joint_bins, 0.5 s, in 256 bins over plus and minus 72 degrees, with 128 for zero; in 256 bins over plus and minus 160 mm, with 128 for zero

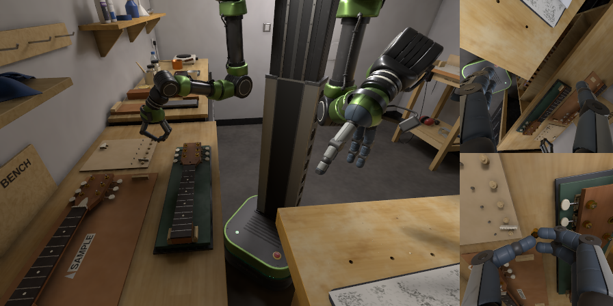R joints 16 -13 122 -20 -74 -142, 415 -342 94, 6 6 -100, -61 79 1, 0, tips 0 -9 129, 12 10 132, -12 6 130. L joints 32 -3 141 40 -92 149, 440 324 274, 27 -9 -96, 91 -31 29, 126, tips 0 75 145, 12 -74 147, -12 -74 147. Torso joints 756. Base. Camera 880 360 557, -67 -49 -56, -58 81 -2

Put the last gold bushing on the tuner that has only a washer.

94 106 143 123 132 138 1 128 128 128 128 128 128 128 128 128 128 128 128 128 128 128 255 128 128 128 128 128 128 128 128 128 128 128 128 128
